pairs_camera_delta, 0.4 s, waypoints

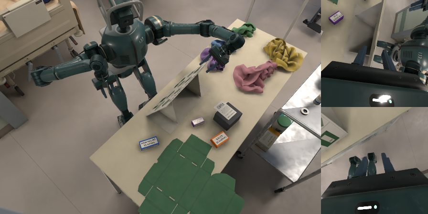R -277 -73 1264, 12 66 74, -83 47 -29, 40. L 242 -218 1271, -67 54 51, -68 -72 -14, 44. Base. Camera 1248, 0 -53 -85

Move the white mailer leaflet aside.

R: position x=+0 y=+0 z=+0 | L: position x=-39 y=+30 z=+30 rotation rx=+0.0 ry=+0.3 rz=+0.4 | base forward=+0 left=+0 turn_left=+0.0
